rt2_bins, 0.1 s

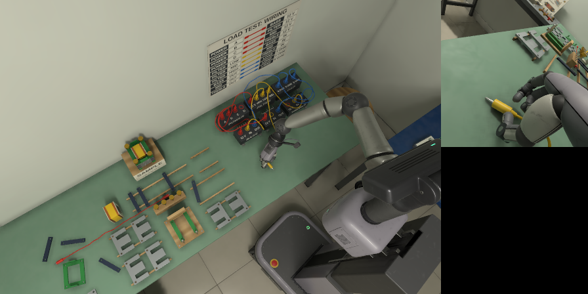R 422 -51 16, -20 2 -98, -1 100 3, 10, tips 14 23 91, 14 56 92, 5 37 62, -8 34 55. Base. Camera 223 450 1329, 29 -28 -92, -68 -73 1

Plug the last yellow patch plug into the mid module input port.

0 128 128 127 128 128 128 221 128 128 128 128 128 128 128 128 128 128 128 128 128 128 128
